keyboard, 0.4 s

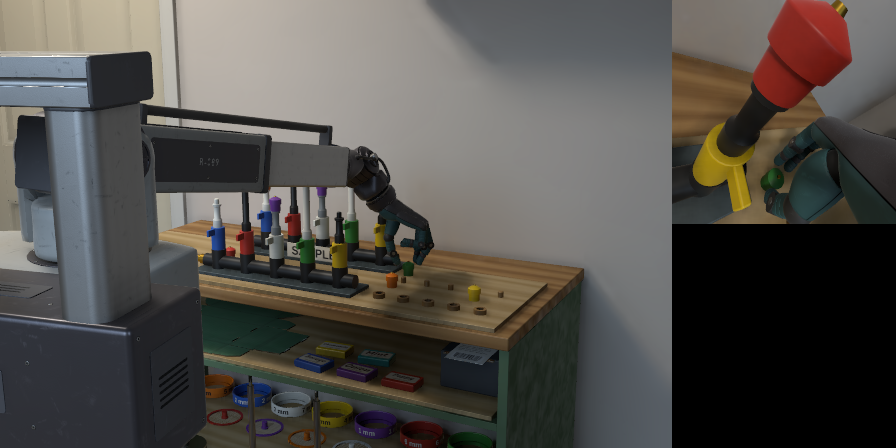R 145 498 1806, 0 100 0, 98 0 18, 29, tips 15 24 122, 23 67 123, 6 69 123, -9 31 78, -18 32 70. Base. Camera 1384, 0 23 97, 100 1 0

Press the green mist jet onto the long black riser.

> f8 x25 thumb 0 5 0 index 0 -4 -1 middle 0 -7 0
